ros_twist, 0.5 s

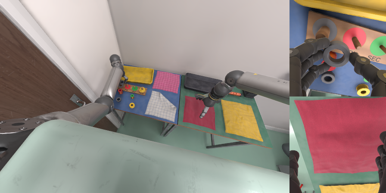R 513 -326 124, 0 1 -100, 100 -4 0, 126, tips 0 -75 145, 23 74 147, 0 74 147, -23 74 147. L 641 344 95, -1 0 -100, 16 -99 0, 40, tips 0 27 144, 23 -21 146, 0 -30 147, -23 -20 145. Base. Camera 123 14 777, 51 11 -85, 22 -98 0

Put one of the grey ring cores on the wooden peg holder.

right_twist: {linear: {x: 0.000, y: 0.000, z: 0.000}, angular: {x: 0.00, y: 0.00, z: 0.00}}
right_gripper: {position: 0.126}
right_thumb: {thumb_x: 0.000, thumb_y: 0.000, thumb_z: 0.000}
right_index: {index_x: 0.000, index_y: 0.000, index_z: 0.000}
right_middle: {middle_x: 0.000, middle_y: 0.000, middle_z: 0.000}
right_ring: {ring_x: 0.000, ring_y: 0.000, ring_z: 0.000}
left_twist: {linear: {x: 0.024, y: 0.054, z: -0.003}, angular: {x: -0.01, y: -0.01, z: 0.08}}
left_gripper: {position: 0.025}
left_thumb: {thumb_x: 0.000, thumb_y: 0.000, thumb_z: 0.000}
left_index: {index_x: 0.000, index_y: 0.000, index_z: 0.000}
left_middle: {middle_x: 0.000, middle_y: 0.000, middle_z: 0.000}
left_ring: {ring_x: 0.000, ring_y: 0.000, ring_z: 0.000}
cmd_vel: {linear: {x: 0.000, y: 0.000}, angular: {z: 0.000}}
